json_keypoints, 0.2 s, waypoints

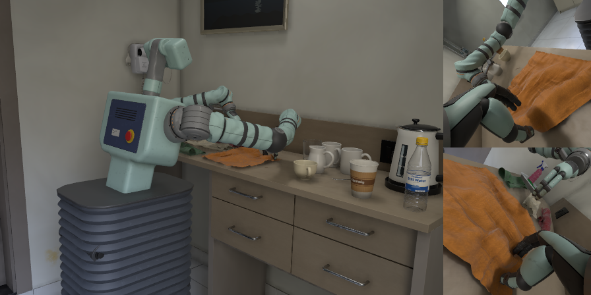R 639 -117 852, 4 0 -100, 7 100 0, 40, tips 13 13 104, 18 65 105, 4 66 105. L 584 55 931, 5 0 -100, 9 100 0, 40, tips 13 -13 104, 17 -66 105, 3 -66 105. Base. Camera -781 -1291 1259, 68 71 -20, 73 -69 2
{"right": {"points": [634.2, -117.0, 972.3, 636.7, -146.7, 852.3, 640.7, -86.9, 852.5], "thumb": [13.0, 13.0, 104.4], "index": [18.0, 64.8, 105.0], "middle": [3.5, 66.3, 104.9]}, "left": {"points": [577.4, 55.2, 1050.8, 586.5, 84.7, 931.0, 581.3, 24.7, 931.0], "thumb": [12.8, -12.9, 104.4], "index": [17.3, -65.6, 104.8], "middle": [3.4, -66.0, 104.9]}, "base": [0.0, 0.0, 0.000]}

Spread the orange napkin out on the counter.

{"right": {"points": [634.3, -116.6, 971.9, 636.8, -148.7, 851.9, 641.0, -84.2, 852.1], "thumb": [12.9, 12.3, 104.3], "index": [16.0, 72.1, 102.9], "middle": [3.3, 66.2, 104.9]}, "left": {"points": [577.5, 55.3, 1050.9, 586.6, 84.8, 931.1, 581.5, 25.0, 931.1], "thumb": [12.9, -13.2, 104.4], "index": [17.2, -65.7, 104.8], "middle": [3.4, -65.5, 104.9]}, "base": [0.0, -0.1, 0.000]}
